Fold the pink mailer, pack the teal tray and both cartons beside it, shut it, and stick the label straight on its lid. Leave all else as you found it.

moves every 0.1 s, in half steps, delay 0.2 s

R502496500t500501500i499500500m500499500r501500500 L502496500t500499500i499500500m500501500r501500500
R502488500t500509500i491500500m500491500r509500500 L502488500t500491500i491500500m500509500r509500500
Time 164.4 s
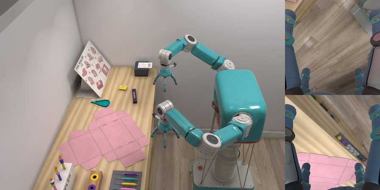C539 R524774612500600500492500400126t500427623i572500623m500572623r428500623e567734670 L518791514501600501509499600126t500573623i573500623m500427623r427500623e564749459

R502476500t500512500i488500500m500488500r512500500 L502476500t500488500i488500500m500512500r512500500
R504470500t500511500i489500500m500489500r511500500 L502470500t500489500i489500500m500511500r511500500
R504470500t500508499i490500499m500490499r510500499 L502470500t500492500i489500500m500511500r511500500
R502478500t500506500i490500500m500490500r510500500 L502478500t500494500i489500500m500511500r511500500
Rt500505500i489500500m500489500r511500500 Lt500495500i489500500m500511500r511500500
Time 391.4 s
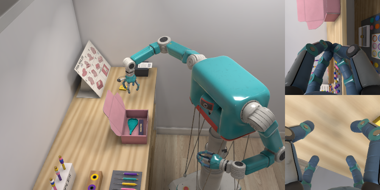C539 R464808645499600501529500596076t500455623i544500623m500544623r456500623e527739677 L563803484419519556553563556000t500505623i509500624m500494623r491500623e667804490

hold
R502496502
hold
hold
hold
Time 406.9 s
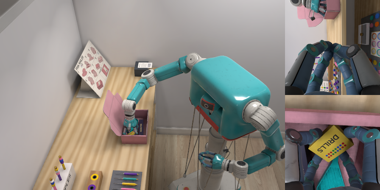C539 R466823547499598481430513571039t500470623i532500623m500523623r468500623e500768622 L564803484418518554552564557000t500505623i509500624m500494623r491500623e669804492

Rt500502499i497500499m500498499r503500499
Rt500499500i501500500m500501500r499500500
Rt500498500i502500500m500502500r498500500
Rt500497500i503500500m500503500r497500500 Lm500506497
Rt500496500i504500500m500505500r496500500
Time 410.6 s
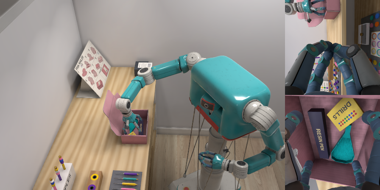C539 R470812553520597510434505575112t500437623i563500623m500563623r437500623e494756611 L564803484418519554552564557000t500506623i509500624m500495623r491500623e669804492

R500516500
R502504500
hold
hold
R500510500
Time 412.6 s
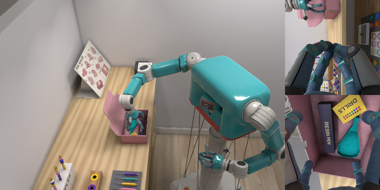C539 R475804555519598510434505575112t500437623i563500623m500563623r437500623e493753616 L564803484418518554552564557000t500506623i509500624m500495623r491500623e669804492

hold
hold
R502498500
R502498498 B500500499
R502498498 B501500497
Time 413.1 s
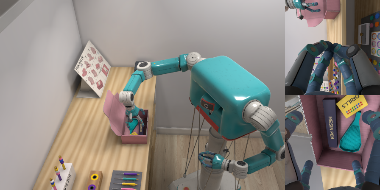C539 R476800555520598510434505575112t500437623i563500623m500563623r437500623e493750617 L564803484418519554552564557000t500506623i509500624m500495623r491500623e669804492

R504498498500498500500 L498498502 B501500495
R504498498 L496498502500502500500 B502500492
R506496497 L496498504 B503500489
R507496495 L496498504500502500500 B503499488
R509496493500498500500 L496496504500502500500 B503499487
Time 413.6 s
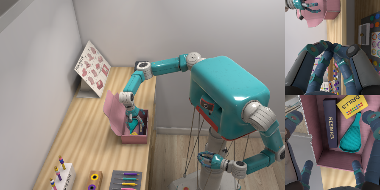C539 R476800555520597510434505575112t500437623i563500623m500563623r437500623e493750617 L562803484419519556553563556000t500506623i509500624m500495623r491500623e667804491

R509498489500496500500 L498496504 B504499486
R508498483500494500500 L498498504500502500500 B504498484
R508498481500494500500 L498498504 B504497483
R508496479500494500500 L498498504 B505497483
R509496477500494500500 L498496504 B506496483
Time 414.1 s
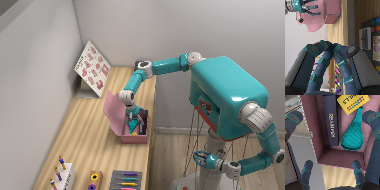C539 R476800558520597510436505576112t500437623i563500623m500563623r437500623e495750619 L556803486423519561557563553000t500506623i509500624m500495623r491500623e661805486

R509498473500492500500 L498498504 B506495482
R509498471500492500500 L500498504 B506495482
R510498469500492500500 L500498504 B506494483
R510498469500492500500 B506493482
R510498469500490500500 L498498504500502500500 B506492482
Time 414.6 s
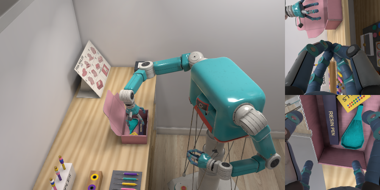C539 R476800559520597510437505577112t500437623i563500623m500563623r437500623e497750619 L548803489428519567561563548000t500506623i509500624m500495623r491500623e653805480

R510498469500490500500 B506492481
R510498467500492500500 L498498502 B505491481
R512498466500492500500 L500498504 B505490480
R512496468498490500500 L501496506 B505490480
R510498467498490500500 B504489482
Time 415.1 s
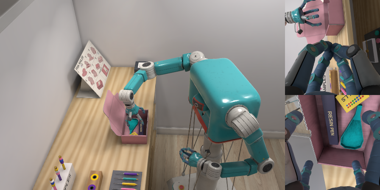C539 R476800559521597510437505577112t500437623i563500623m500563623r437500623e498751618 L539803493435519574565563542000t500506623i509500624m500495623r491500623e642805474

R510498463500490500500 L500498504 B504488482
R512496466500490500500 L502498504r506500498 B504487480
R512496468500490500500 L500498504r506500498 B504486482
R510500467500492500500 Lr506500497 B503485483
R510498467500492500500 L502498502 B503484485
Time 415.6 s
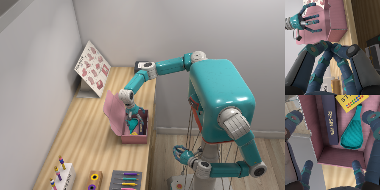C539 R476800559520597509437506577112t500437623i563500623m500563623r437500623e500750617 L530803498442519579569563535000t500506623i509500624m500495623r491500623e631805469

R512496466500490500500 B503484483
R511496471500492502500 L502496504 B503483485
R509498471500492500500 L500498502500498500500 B503482486
R509498473500492500500 L502498502 B503481487
R509498475500492500500e497492478 B502481490
